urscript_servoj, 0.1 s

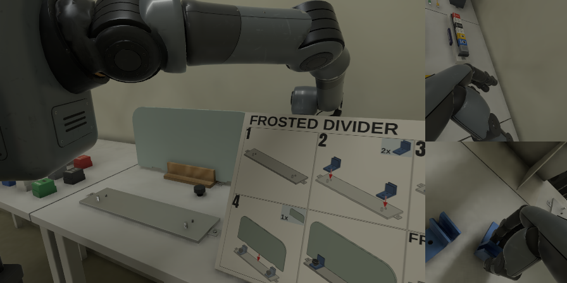R joints 39 87 -69 61 -70 88 3, 407 -570 40, 19 -8 -98, -89 41 -21, 20, tips 17 26 124, 25 63 125, 6 62 125, -13 40 67. L joints 33 70 -7 129 -122 74 -45, 538 126 374, 54 -75 -38, -63 -66 40, 96, tips 17 13 122, 29 -106 123, 6 -107 125, -18 -107 121. Torso joints 676. Base. Camera -323 -357 363, 96 5 -28, 4 -100 -5
servoj([0.6801, 1.5258, -1.2022, 1.0656, -1.2235, 1.5380, 0.0451]) # right
rq_move(203) # right
set_thumb([0.017, 0.026, 0.124]) # right
set_index([0.025, 0.063, 0.125]) # right
set_middle([0.006, 0.062, 0.125]) # right
set_ring([-0.013, 0.040, 0.067]) # right
servoj([0.5815, 1.2135, -0.1285, 2.2574, -2.1379, 1.2977, -0.7813]) # left
rq_move(0) # left
set_thumb([0.017, 0.013, 0.122]) # left
set_index([0.029, -0.106, 0.123]) # left
set_middle([0.006, -0.107, 0.125]) # left
set_ring([-0.018, -0.107, 0.121]) # left
set_torso([0.676])
set_base([0.000, 0.000, 0.0000])

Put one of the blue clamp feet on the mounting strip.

servoj([0.6802, 1.5267, -1.2019, 1.0670, -1.2232, 1.5376, 0.0457]) # right
rq_move(252) # right
set_thumb([0.021, 0.060, 0.111]) # right
set_index([0.023, 0.044, 0.119]) # right
set_middle([0.006, 0.049, 0.118]) # right
set_ring([-0.013, 0.040, 0.064]) # right
servoj([0.5807, 1.2139, -0.1277, 2.2577, -2.1375, 1.2974, -0.7814]) # left
set_base([0.000, 0.000, -0.0002])
